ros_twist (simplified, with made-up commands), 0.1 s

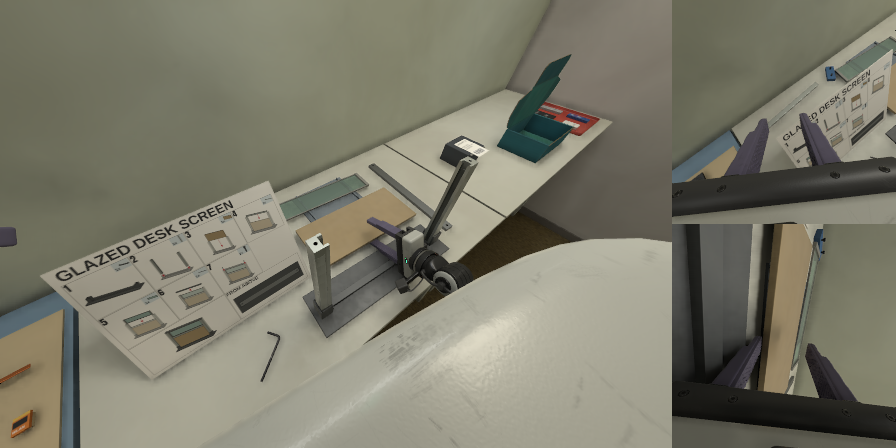R 452 -332 48, 93 10 -36, 36 3 93, 70. L 492 285 359, 61 -24 -75, -37 -93 -1, 50. Base. Head -28 50. Camera 137 -36 583, 57 -30 -77, -47 -88 0

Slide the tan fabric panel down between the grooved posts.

right_twist: {linear: {x: 0.021, y: 0.001, z: 0.000}, angular: {x: 0.00, y: 0.00, z: 0.00}}
right_gripper: {position: 0.070}
left_twist: {linear: {x: 0.000, y: 0.000, z: 0.000}, angular: {x: 0.00, y: 0.00, z: 0.00}}
left_gripper: {position: 0.050}
cmd_vel: {linear: {x: 0.000, y: 0.000}, angular: {z: 0.00}}
head: {pan: 0.00, tilt: 0.00}
